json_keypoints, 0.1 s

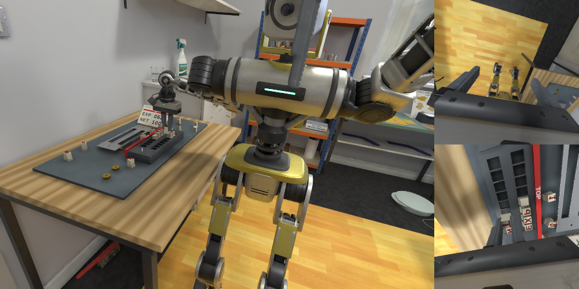R -132 -450 104, 0 0 -100, 0 -100 0, 17. L 458 83 464, 0 0 -100, 0 -100 0, 110. Base. Camera 698 18 491, -87 -24 -43, -31 95 9
{"right": {"points": [-132.1, -449.3, 224.3, -132.0, -430.9, 104.3, -132.1, -468.2, 104.4]}, "left": {"points": [457.7, 83.2, 583.7, 457.7, 18.2, 463.8, 457.7, 148.2, 463.7]}, "base": [0.0, 0.0, 0.000]}

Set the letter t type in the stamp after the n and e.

{"right": {"points": [-132.2, -449.2, 218.5, -132.0, -432.9, 98.4, -132.1, -466.2, 98.5]}, "left": {"points": [457.7, 83.3, 583.7, 457.7, 18.2, 463.8, 457.7, 148.2, 463.7]}}
